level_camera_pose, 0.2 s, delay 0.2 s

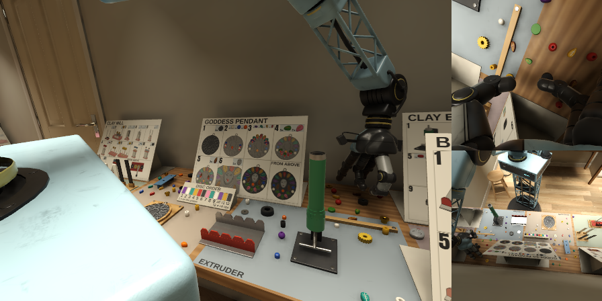R 376 298 544, -18 96 -19, 11 22 97, 35, tips 0 -30 157, 30 125 156, 0 28 160, -30 125 157. Camera 1141, -2 26 97, 100 8 0
R594575386482596481511522597035t500500500i500500500m500500500r500500500

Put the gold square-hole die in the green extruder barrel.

R593574387482596481511522597035t500499500
